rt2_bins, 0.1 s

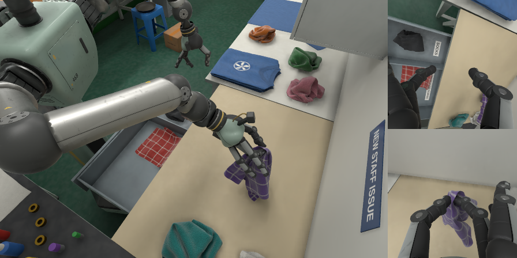R 771 -241 1068, 82 -11 -56, -13 -99 0, 0, tips 0 -10 146, 23 84 143, 0 6 148, -23 77 145. L 538 222 1002, 25 -4 -97, 95 -17 25, 59, tips 0 39 145, 23 -103 129, 0 -37 147, -23 -103 129. Base. Camera 643 -565 1592, -11 58 -81, 99 13 -4

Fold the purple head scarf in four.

0 124 133 139 126 127 131 255 128 128 128 128 128 128 128 128 128 128 128 128 128 128 128 128 128 128 134 128 128 128 128 128 128 128 128 128 128 128 128 128 128 128
